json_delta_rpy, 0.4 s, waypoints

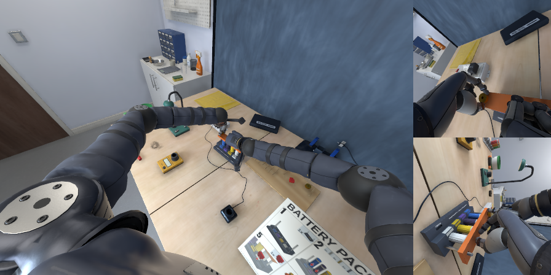R 647 146 114, 67 -7 -74, 12 99 1, 1, tips 15 35 124, 16 59 126, 6 44 74, -10 40 66, -21 39 59. L 688 244 117, 0 0 -100, -96 -29 0, 2, tips 3 -34 124, 27 -58 125, 7 -45 70, -10 -42 62, -22 -40 56. Base. Head 29 46. Camera 119 38 687, 61 33 -71, 48 -88 0

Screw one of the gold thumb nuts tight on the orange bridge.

{"right": {"position": {"x": -0.3, "y": -0.9, "z": -8.1}, "rotation": {"roll": -0.4, "pitch": 0.6, "yaw": 0.0}, "grip": 0.03, "thumb": {"thumb_x": 1.0, "thumb_y": -2.0, "thumb_z": 1.0}, "index": {"index_x": 0.0, "index_y": 0.7, "index_z": 0.2}, "middle": {"middle_x": -0.1, "middle_y": -0.2, "middle_z": 0.2}, "ring": {"ring_x": 0.0, "ring_y": 0.0, "ring_z": 0.2}, "little": {"little_x": -0.1, "little_y": 0.1, "little_z": 0.7}}, "left": {"position": {"x": 1.9, "y": 0.5, "z": -1.4}, "rotation": {"roll": 0.0, "pitch": 0.1, "yaw": -0.1}, "grip": 0.06, "thumb": {"thumb_x": -3.6, "thumb_y": 3.2, "thumb_z": 0.2}, "index": {"index_x": 3.8, "index_y": -4.2, "index_z": 0.2}, "middle": {"middle_x": 0.0, "middle_y": 0.0, "middle_z": -0.8}, "ring": {"ring_x": 0.0, "ring_y": 0.0, "ring_z": 0.2}, "little": {"little_x": 0.7, "little_y": -0.1, "little_z": -0.9}}}
